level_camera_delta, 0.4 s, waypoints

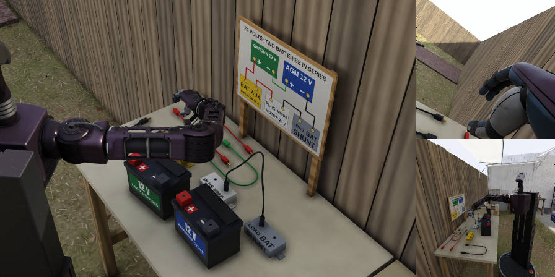R -100 1050 1386, -39 80 46, -38 -60 71, 38, tips 13 14 104, 20 64 105, 6 65 105, -9 34 55, -18 32 50. Base. Camera 2115, 0 65 76, 100 0 0

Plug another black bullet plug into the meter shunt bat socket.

R424613599497494450501t500500500r500500501l500500500 B500500500
